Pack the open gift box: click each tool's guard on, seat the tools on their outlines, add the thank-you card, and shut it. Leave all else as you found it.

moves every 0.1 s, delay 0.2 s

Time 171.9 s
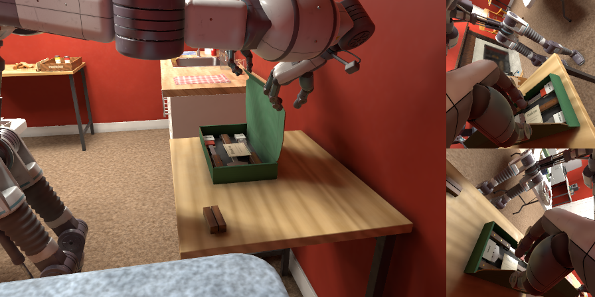C523 R543559467507586551400503509028t521534654i530582655m506582654e467504394 L521559596523586455591498542028t521466653i530417655m506418654e425513623

hold
R503502499 L504502500
L502501500
R500499500
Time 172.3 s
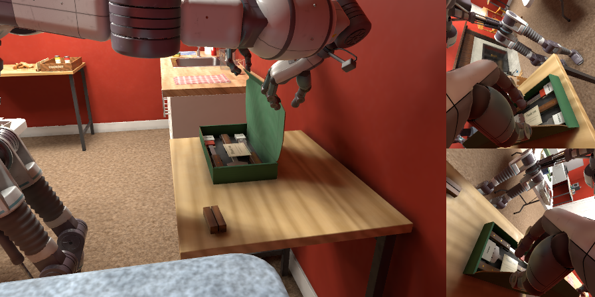C523 R542560467507586551401503510028t521534654i530582655m506582654e467505394 L520560596523586455591497542028t521466653i530417655m506418654e425514623

hold
hold
R501510507499500501500 L505510494499501501500
R501518514499500502500 L509518489499502502500
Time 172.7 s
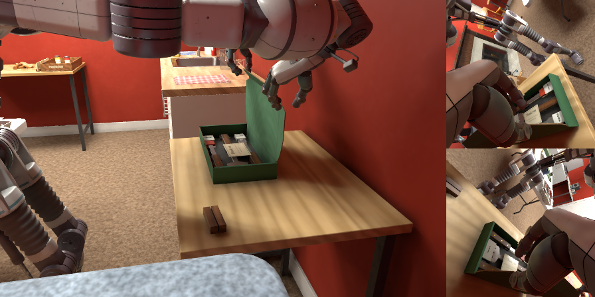C523 R543560467508586551401503510028t521534654i530582655m506582654e468504394 L520560596523586455591497542028t521466653i530417655m506418654e425514622

R501523517499500503500 L510523486499502503500
R502520515 L509520488
R500518512 L505518488500501501500
R497518511t500504500i500498500m500498500 L502518489t500496500i500503500m500502500
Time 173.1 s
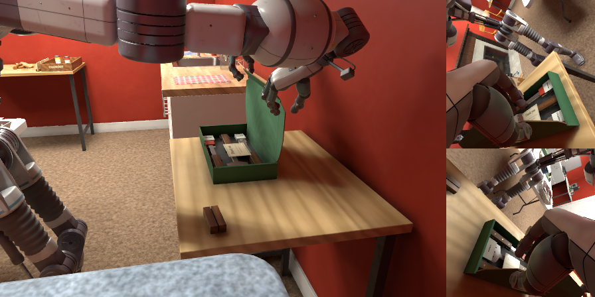C523 R543567472505587550400500510028t521534654i530582655m506582654e469509400 L523567592520586454592501540028t521466653i530417655m506418654e430516616

R497515508t501507500i500495500m500495500e501505505 L500515491t500493500i500506500m500505500
R498513507i500495500e501502504 L501513492i500506500
R500508505t500506500i500495500m500495500 L501509495t500494500i500506500m500505500
Rt500506500i500495500m500495500 Lt500495500i500506500m500505500
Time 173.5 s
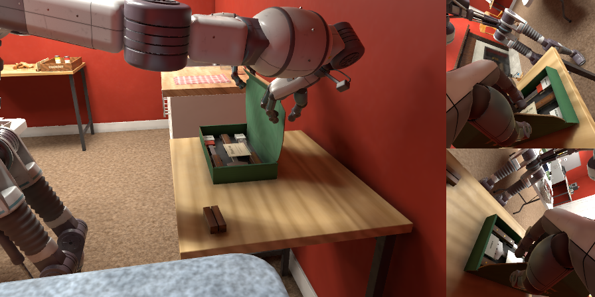C523 R542574476505587550400500510021t521538654i530579655m506579654e470511403 L524573587519587454592501539020t522462654i530421655m506421654e431519613

Rt500505500i500495500m500495500 Lt500495500i500506500m500505500
Rt500506500i500494500m500495500 Lt500495500i500507500m500505500
Rt500506500i500494500m500495500 Lt500495500i500507500m500505500
Rt500506500i500494500m500495500 Lt500495500i500506500m500505500
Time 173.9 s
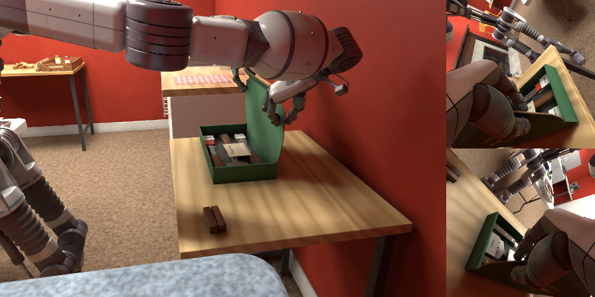C523 R542575477505587550400500510008t522545654i530573655m506573655e470511404 L525575586519587454592501539008t522456654i530429655m506427655e432520612

Rt500500499i500494499m500500499 Lt500495498i500504498m500502499
Rt501510497i500495498m500496498 Lt501487495i500508496m500504497
Rt502519493i499491496m501493497 Lt502479491i499512494m501506496
Rt503525490i499488494m501491496 Lt503477491i499513494m501507496
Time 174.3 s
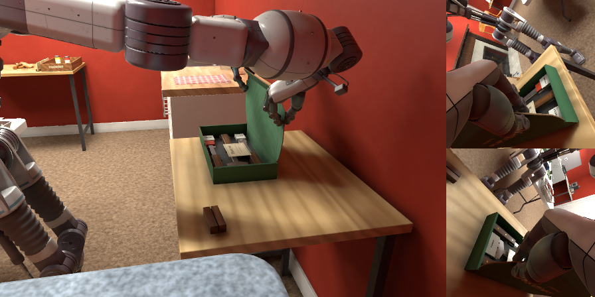C523 R542575477505587550400500510002t521547654i530567655m506572655e470511404 L524575586519587454592501539001t522453654i530434655m506429655e432520612

R499499500 L499498501i499514494m501508496
R498498500i500486494m500491496 L498497501m500508497
Rm500491496
L499498501
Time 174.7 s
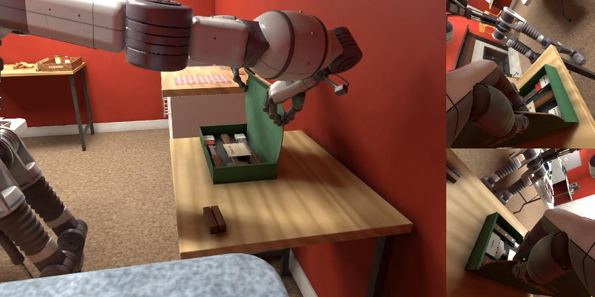C523 R542575477505587550400500509000t522550653i529567654m506571654e470511403 L524575586519587454592501539000t521451653i530434654m506430654e431520613

hold
hold
hold
R499500499500501500500 L499499501
R496500499500503500500 L496499500500497499500
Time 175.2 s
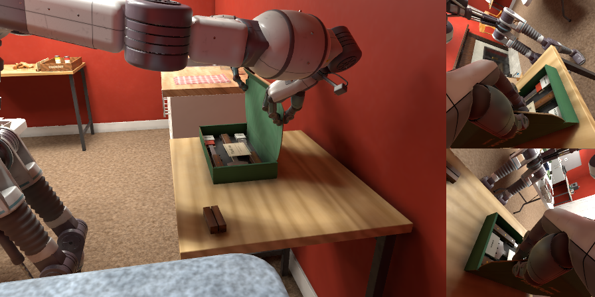C523 R542575477505587550400500509000t522550653i530567654m505570654e470511403 L524575586519587454592501539000t521451653i530434654m506430654e431520613

R492500499500504499500 L492499499501495498500e483503519
R489500499501505497500 L488499499501495497500e478505524
R487499499501506496500 L487498498500494496500e475506525
R485501499501510496500 L486500497500490496500
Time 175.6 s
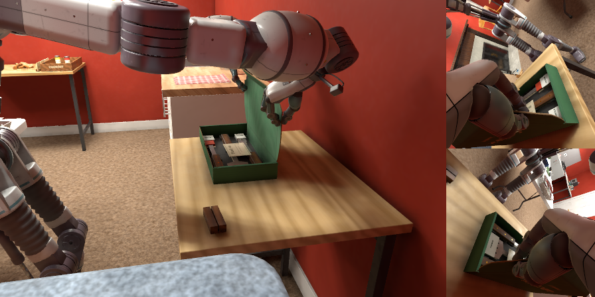C523 R540575477509586549401502514000t522550653i530566654m505570654e468512397 L522575586523587456590498543000t521451653i530435654m506430654e426521619

R485501499502514496500 L485500496499486495500
R483502500503517495500 L484501494499483494500
R482503501504519495500 L483502493499480494500
R482503502505521494500e474502457 L484502492498479493500
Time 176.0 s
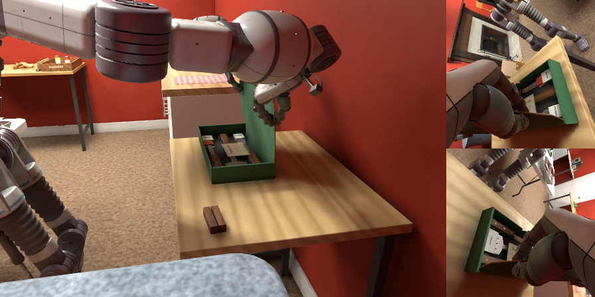C523 R535575477524585548406508532000t522549653i530566654m506570654e460513382 L517576585537584461581492559000t522451653i530435654m506430654e411526631

R482504503505521494500 L484503492497479493500
R481505503506521493500t502524491i499488495 L484504491496480492500
R481507504507520493500 L484506490496480491500e452504523
R481508504507520493500 L485507490496480491500e453501521
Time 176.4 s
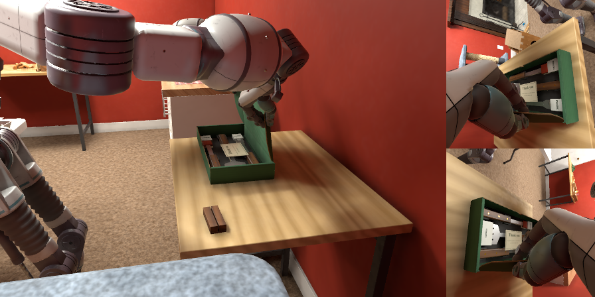C523 R529576477545579542420514559000t522549653i530566654m506569654e449514365 L511577583555579473559487580000t522452653i530435654m506430654e392529642

R482509505507520493500 L485508489496480490500
R483510506508519493500 L486510489495480490500
R484511506509518492500e482497481 L487511489495481490500
R486511505508516493500e488493487 L490511491495484491500
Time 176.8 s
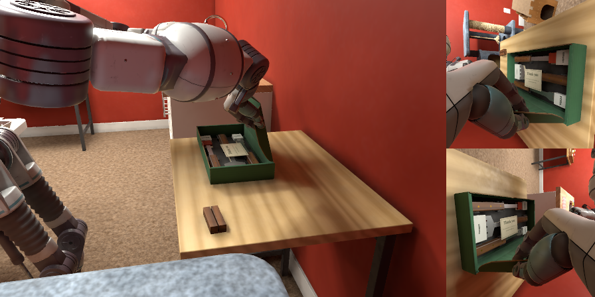C523 R522579478564570533442515580000t522549653i530566654m506568654e439514354 L505579580571569488531485594000t522452653i530435654m506431654e374529650

R489510505507513494500e492496491 L493510492495488492500
R492509505506510495500e491509494 L495509493496489493500
R491510505506510496500e487525495 L495510493496489493500
R492510505506510496500e483535496 L495511493496489493500i499512495
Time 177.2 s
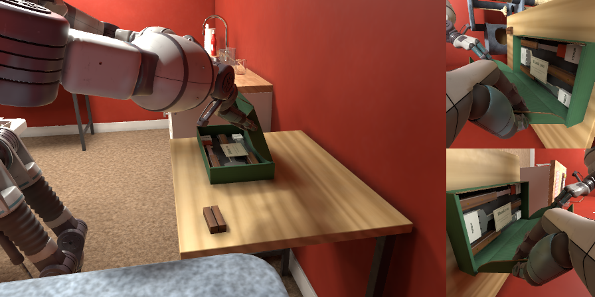C523 R518581479576560525461511592000t521549653i530566654m506567653e434513349 L501581578580561499509490599000t522452653i530435654m506432654e363528653

R492511506507510495500e481539498 L495512493496490493500
R493510505507511494500e480541500 L496511494496490493500e486514497
R494510505507511494500e479543502 L496511494496490493500
R494511505507510494500m501496498e478545504 L496512493495490493500
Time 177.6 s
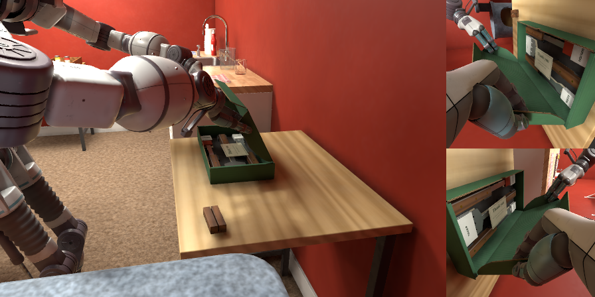C523 R515583480583553518476504597000t521549653i530566654m506567653e427527348 L498583576585553508493496600000t521452653i529435654m506432654e357530654

R496510505507510494500e477544507 L497511493495490492500e481538486
R495511505507510495500e476545509 L497512493495490492500e478545480
R496511506507511494500e474546512 L498512494495490492500e475553473
R495512506508511494500e473546514 L497513494495490492500e472560466
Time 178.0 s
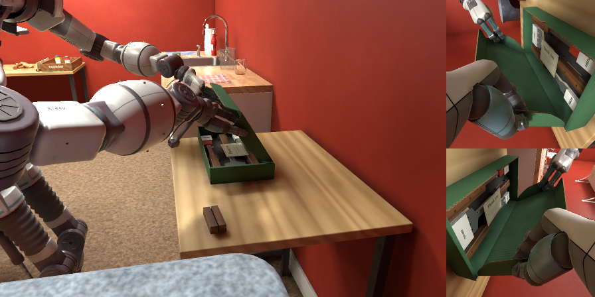C523 R512586481588546511490495599000t521549653i530566654m506567653e418544349 L496585573588545516480505598000t521452653i529434654m506433653e349544649

R495513505508510493500e470546515 L497515495496490492500i500514494m500502498e471558462
R494515503505506491500e464546515 L495518497498494491500
R494517501503502489500e459545515 L494519499501497489500
R493520500502501489500e456543516 L493522499502499489500
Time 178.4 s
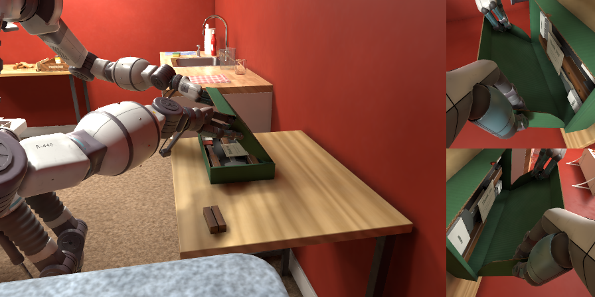C523 R509589482593536504501486599000t521549653i530566654m506567653e406561354 L494588572590536523470515594000t521452653i528434654m506434652e337563637

R493521500501501489500e453543520 L493523499502499490500
R494519500501500489500e449545526 L494522499503499490500
R495520500500500489500e447544530 L494523499503500490500
R496521498498498489500e454535527 L495523501506502491500
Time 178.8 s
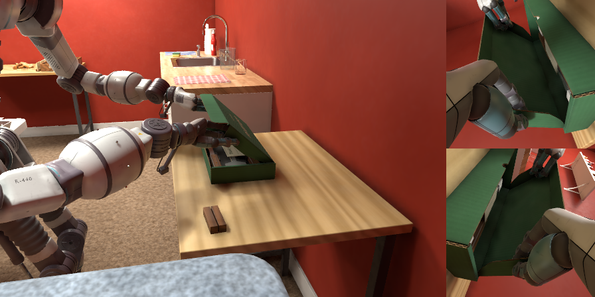C523 R506594482598521505498483599000t522549653i530567654m506567653e387577361 L490594571595520524472517594000t521451653i528434654m506433652e328574627

R497517498496497491500e466523521 L497518502507503493500
R499512499496498495500 L499514502505502497500
hold
R502504500499500500500t503524490i499486494m500497499
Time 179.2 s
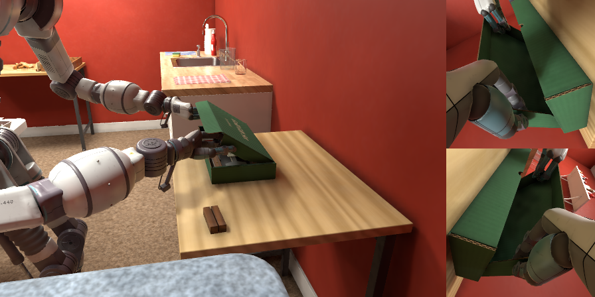C523 R504599481599510508493487599000t522549653i530567654m506567653e373587369 L488599572597508521478514596000t521451653i528434654m506433652e324577623

hold
R501504501
Rt502517494i500490496m500498499 Lt504477491m500502500
Rt501505499i500497499m500499500
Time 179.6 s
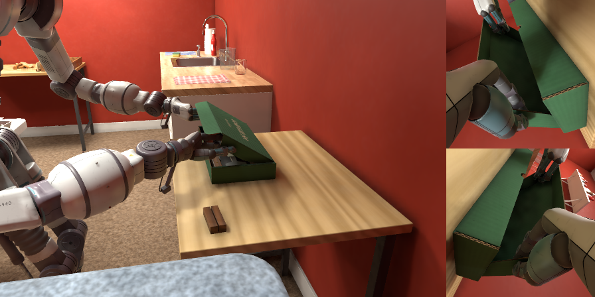C523 R504600481599509508493487599000t522549653i529567654m506567653e373587369 L488599572597508521478514597000t521451653i528434654m506433652e324577623

Rt500499500i501500500m500501500
Ri500501500
Rt500500499m500501500
Rt501501499i500502500m500502500
Rt501499499i500504500m500504500
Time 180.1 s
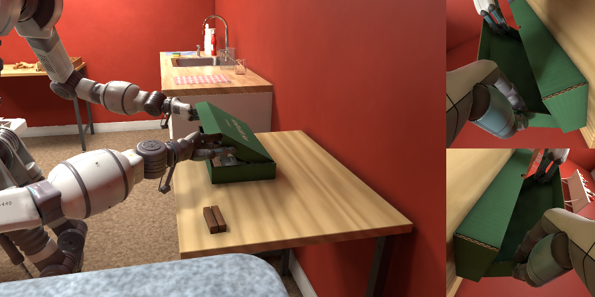C523 R504600481599510509493487599003t521545654i529568654m506568653e373587369 L488599572597508521478514597000t521451653i528434654m506433653e324577623

Rt501495499i500507500m500508500
Rt501495499i500507500m500507501
Rt502496499
R499502500
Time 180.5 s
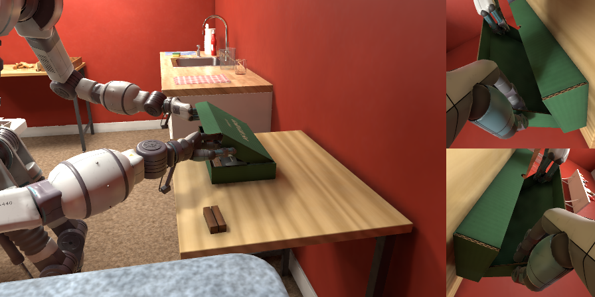C523 R504600481599510508493487599016t520539653i529574654m506575654e373587369 L488599572597508521478514597000t521451653i528434654m506433653e324577623

R488502499499500500500t502500500
R477502497497500500500t501501500i501500500
R471501497496499500500t501502500
R471500496496499500500t501499500i500504500m500504500
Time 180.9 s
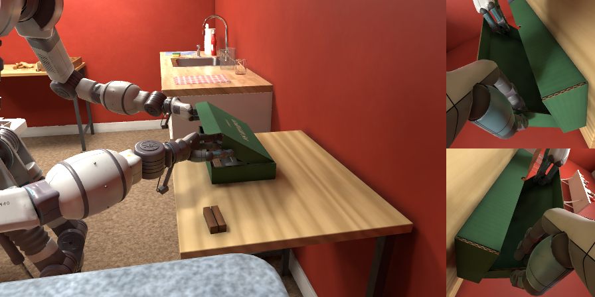C523 R499601481599510508493489599021t522535653i529576654m506576654e371586367 L488599572597508521478514597000t521451653i528434654m506433653e324577623

R472501494497499500500t500495500i500508500m500508500
R475501487497500501500t499491500i500511500m500511500
R484499475498500502500t499490500i500511500m500511500
R495496465499500504500t499489500i500511500m500511500
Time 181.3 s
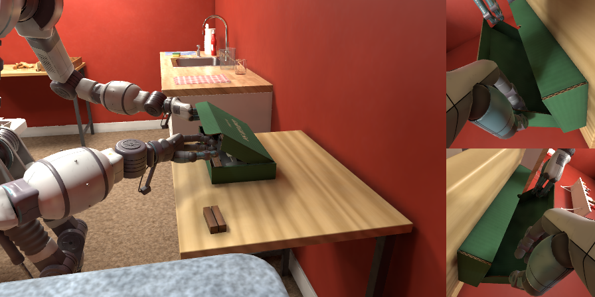C523 R487601478599511509492494599032t522532653i530584654m506584654e365581360 L488599572597508521478514597000t521451653i528434654m506432653e324577623

R504492462501501509500t500489500i500511500m500511500
R511485468503502514500t500489500i500511500m500511500
R517477481505502517500t500489500i500511500m500511500
R520475492505503519500t500489500i500511500m500511500e557446474
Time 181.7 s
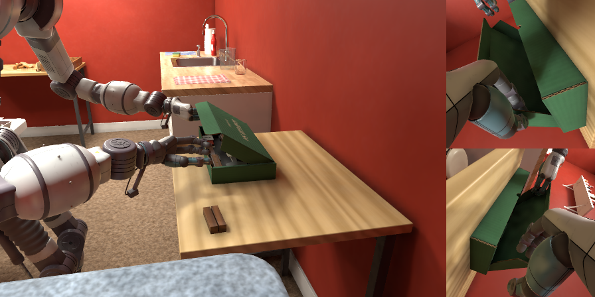C523 R487597464597522508494492599059t521519653i530597654m506598654e369565345 L488599572597508521478514597000t521451653i528434654m506432653e324577623

R522474498505503520500t500489500i500510500m500511500e553453484
R523474501506504521500m499511500e547462491
R523472503506505522500m498511500e541470497
R523474505506506522500m498509500e537478503
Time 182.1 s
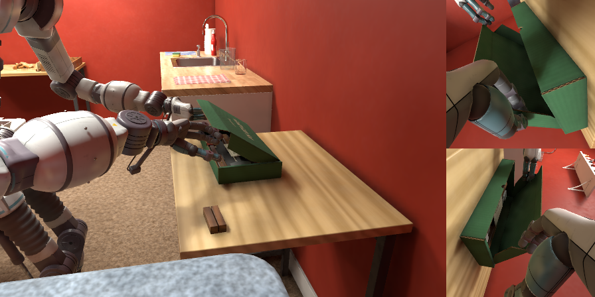C523 R495588461588547506502483599083t521506653i530610654m507607654e390545337 L489598572597508521478514597000t520451652i528434654m505431654e324577623

R526475511507510523500m498508500e539491513
R528483516506515526500m500499500e544506524
R528489524504519526500m501496500
R527495530502522525500
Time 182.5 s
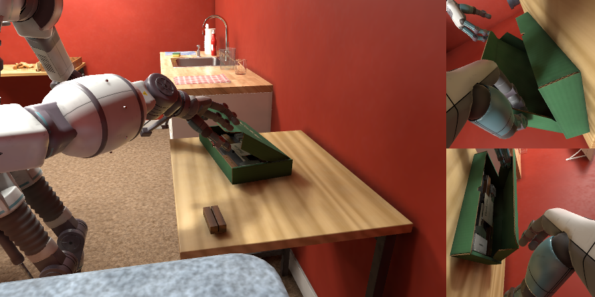C523 R505580464568573500523478595089t521504653i530611654m505616654e406541341 L488599571597508522478513597000t520450652i528434654m505430654e324577623

R525500534501524524500
R525504535500525524500m500499500
R525506535500526523500
R525506535500526522500
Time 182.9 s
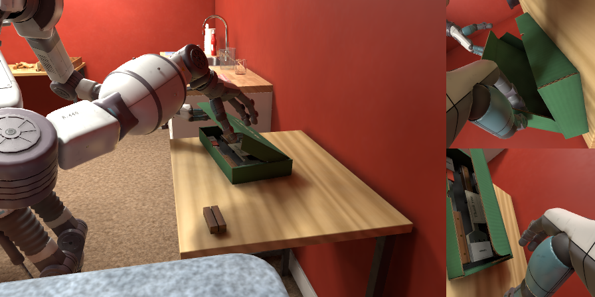C523 R514581476536592486558490581087t521504653i530611654m506612654e427554365 L488599571597508522477513597000t520450652i528434654m505430654e324578623

R525507534499526522500
R526507534499526523500e541497568
R526509533499526523500e538489565
R526508533499526522500t505503501e533489565
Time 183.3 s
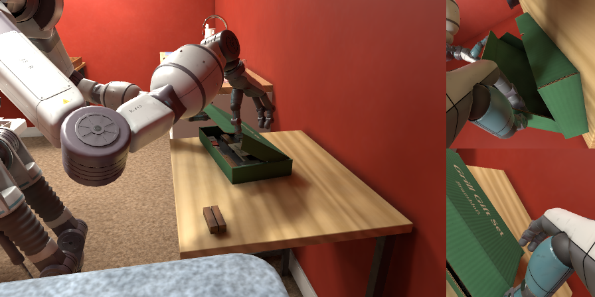C523 R523584489496598479583514555089t517502652i530611654m506611654e445558393 L489599572597508522477513596000t520451652i528434654m505431654e324577623

R525511534499526522500e527491568 Lt506478491
R524512535499525522500
R520514537499521519500
R514519541499515515500e513485559
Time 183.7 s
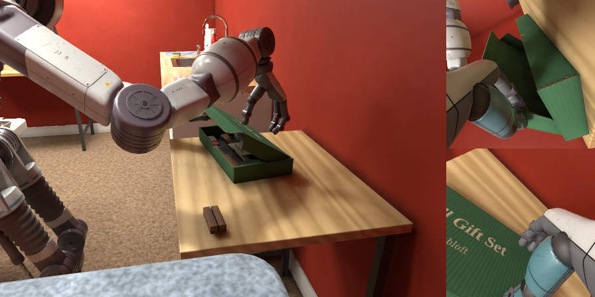C523 R531587503458590487587544523086t521505653i530611654m506611654e458553420 L488600572597508522477513596000t520450652i528434654m505431654e324578623

R507523542498508511500e511481548
R503523541498503507500e508483543
R501517529
R499509514500500500500
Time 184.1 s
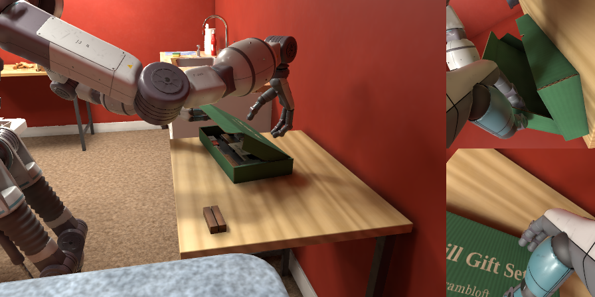C523 R534594520440580493579560510086t521505653i530611654m506611654e464545443 L488600572597508522477513596000t520450652i528434654m505431654e324577623

R501502501
hold
hold
hold
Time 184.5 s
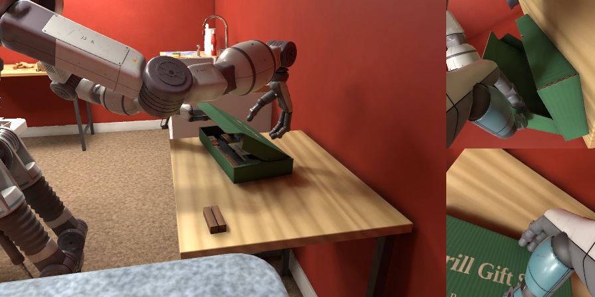C523 R534596524440580492579560510086t521505653i530611654m506611654e464545446 L488600572597508522477513597000t520450652i528434654m505431654e324577623

hold
R500501500
hold
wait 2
R503508501500500502500
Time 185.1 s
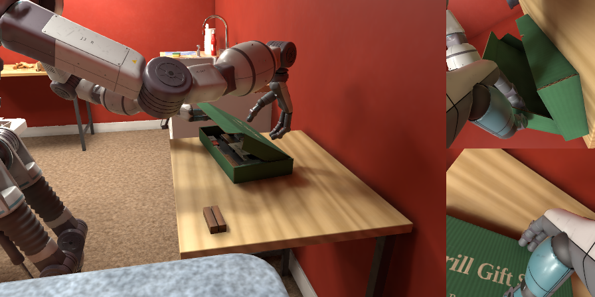C523 R534596524440580493579560510086t521505653i530611654m506611654e463545446 L488600572597508522477513597000t520450652i528434654m505431654e324577623

R505516501500500503500
R505520500500500503500
R504518500500500502500
R500518499
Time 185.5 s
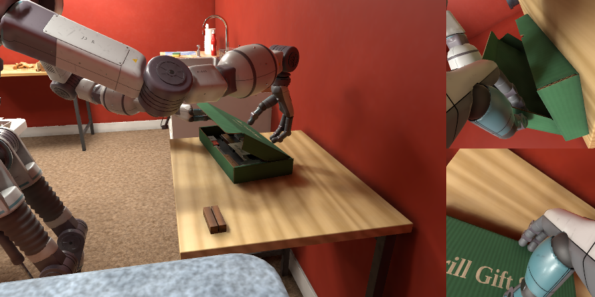C523 R536600524438578493577562510084t521505653i530611654m506607653e463544449 L488600572597508522477513596000t520450652i528434654m505430654e324577623

R495518499m500509503
R491518498m500512503
R489518498m500514504 Lt505484494i501511496
R489518497m501516505 Lt502495499i500504499m500501500
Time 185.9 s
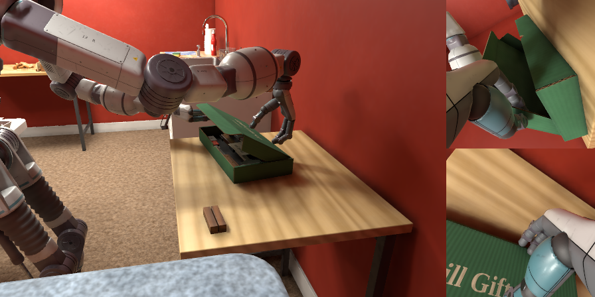C523 R537603524440579492579561510080t522505653i530611654m505600650e463544450 L488600572597509522477513597000t520450652i528434654m505430654e324577623

Rm501523506 Lt499500500i499500500m500499500
Rm502525506 Lt499500500i499499500m500498500
Rm502528507 Lt500500499m500498500
Rm502531507 Lt500500499i500499499m500498500
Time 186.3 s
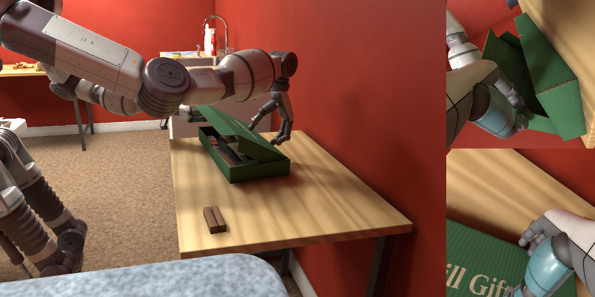C523 R535604524440580491579561510078t522505654i530611654m505596649e463546449 L488601572597509522477513596001t520453653i528433655m505430654e324577623

Rm502533506 Lt500501499i500497499m500497500
Rm503534505 Lt501506500i500491500m500493500
Rm503535504 Lt501506500i501492501m500495501
Rm503536504 Lt502506500
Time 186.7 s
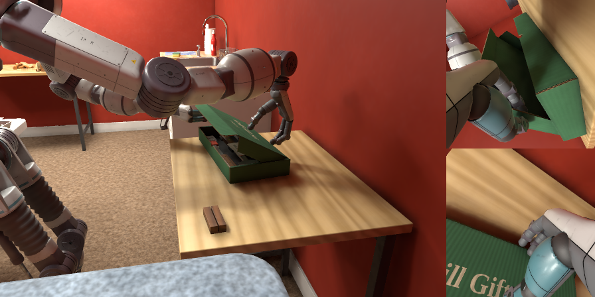C523 R535603524440580491579560509079t522505654i530611654m505598650e463546449 L488601572597509522477513596009t520457653i528429654m505426654e324577623

Rm503537503 L501499500t501503500i501498500m500498501
R495516500502500504500m503539503 L491499499501500501500t500500501i501499500
R494517499502500502500m503540502 L480500497503501501500m500497501
Rm503538502 L473500495504502501500t500499500m500499500
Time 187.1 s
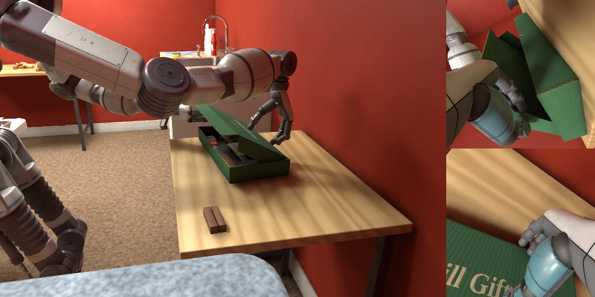C523 R535603524440580491579560509080t522505654i530611654m506600650e463546449 L486600571597509522477512597018t521462653i529424654m505423655e323577623

R493517498502501502500m502538501 L472500496503502501500m500501500
L473500499503501501500
L474501504503501502500
L479499518501501503500
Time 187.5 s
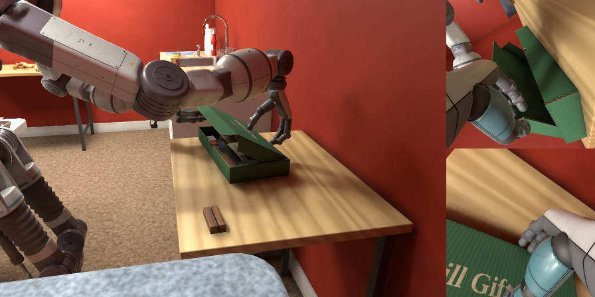C523 R535603524444583492582556509084t522505654i530611654m507607650e462548447 L474600570597510520479507598017t521461653i530423655m506423655e312572625

Rm501527502 L485497532500501505500
Rm500527503 L487493535498501510500
Rm500526503 L488489528498501516500
Rm500525503 L491486514497501521500
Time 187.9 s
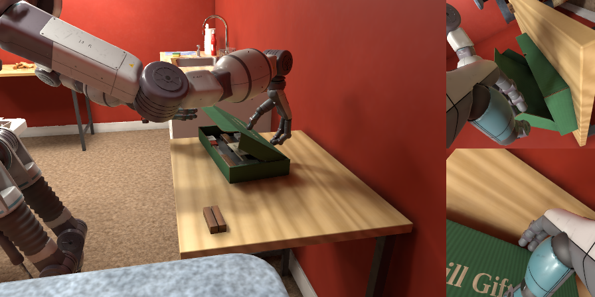C523 R535603524444583492582556509085t521505653i530611654m507609651e462548446 L465599580597517519480505598017t521461653i530423655m506423655e306558636

Rm500526503 L494485502497502523500
R496518497501500506500 L496486497497502522500e538426539
Rm500525503 L498490498498501518500e532443526
Rt500501499m500526503 L499494498499501514500e526459516
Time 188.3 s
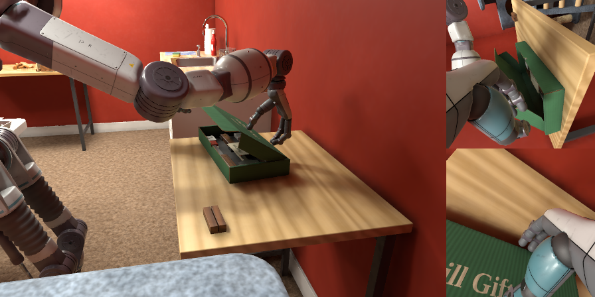C523 R535603524444583492582556510085t522504653i530611654m506609652e462548446 L460594583588546515481503598017t521461653i530423655m506423655e318528654

L499495499499501511500
Rm500526503 L500494499498501510500
R495519497 L500495498498500510500
Rt499500500 L500494498499500511500i500501500m500501500
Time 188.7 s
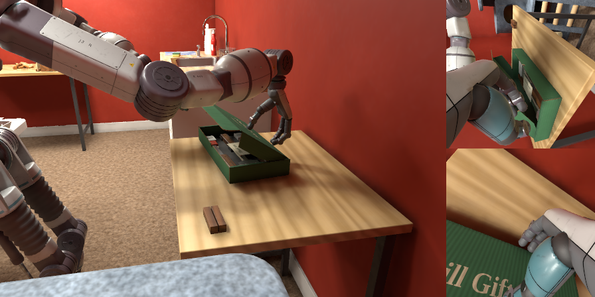C523 R535603524444583492582556510085t522505653i530611654m506609652e462548446 L459592582579560514482501598017t521461653i530423655m506423655e327513659

Rt499501501 L501493493498501515500t500497500i500504500m500505500e509499502
Rm500526503 L503490487496501520500t500496500i500505500m500506500
L504489480495502525500i500505500m500506500
L509489470495501528500t500496500i500505500m500506500
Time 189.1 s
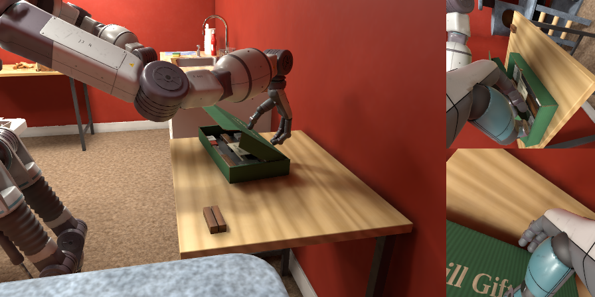C523 R535603524444583492582556510084t521505653i530611654m506608653e462548447 L457589579565575511483500598011t522459653i530427655m505427655e332512660

Rm500525502 L514490460494500531500t500496500i500505500m500506500
L518491453494500533500i500505500m500505500
Rt500499500m500526502 L520490451494500533500t500496501i500505500
L520491450494499534500t500496501e584540465
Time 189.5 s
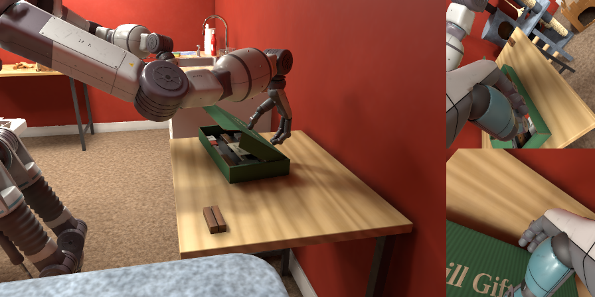C523 R535603524444583492582556510084t521505653i530611654m506609653e462548447 L459586564529596504484500599000t522454653i530432655m505434655e352533653

L520492450494499534500t500495500
Rm500527501 L520493450494500534500t500496498i500503499m500501499
L519494452495500532500t500495498i500504498
L514497468497500522500t501491497i500506498m500503499
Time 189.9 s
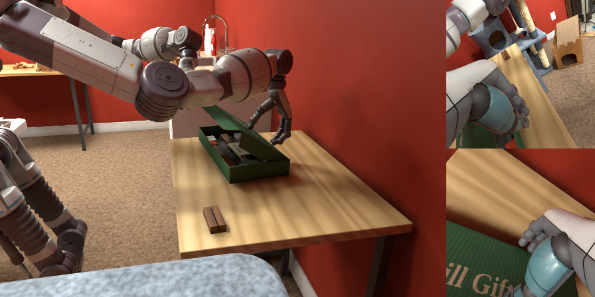C523 R535603524444583492582556510084t521505653i530611654m506608653e462548446 L463582543482598497485500599000t522451654i530435655m506436655e385547637

Rm500528501 L507499487t500494498i500504498m500501499
Lt500497499i500503499m501500500
Rm500529501 Lm500499500
hold
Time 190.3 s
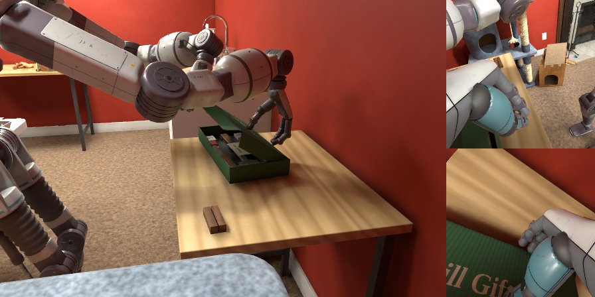C523 R535603524444583492582556510084t521505653i530611654m506608653e462548446 L465580535463593495485499599000t521450653i530435655m506437654e396550629

Rm500528501 Li499503499
L504503500
L505504501
L505504501
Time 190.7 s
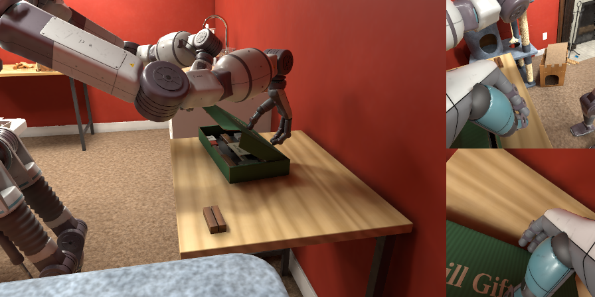C523 R535603524444583492582556510084t521505653i530611654m506609653e462548446 L465580535464593495485500599000t521450653i530435655m505437654e396550629

hold
Rt501499499
Rm501529501 L503502500i500503499
Rt501498499
R496517497501500505500 L504502500500498501500
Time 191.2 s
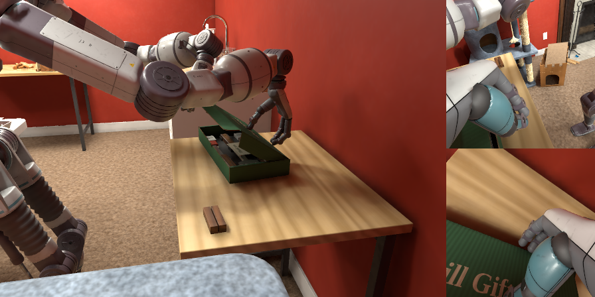C523 R535603524444583492582556510085t521505653i530611654m506609653e462548446 L466581535464593495485500599000t521450653i530435655m505437654e396550629

R498509499500500503500t500499500 L507502498500495501500t500498499i500502499
R500503502500498500500 L510502496500492500500
R499503505502493499500t500499501 L511501495500491500500
R498501507503489498500t500501501m500493500 L509500496500492500500
R496502507502488498500m499478500
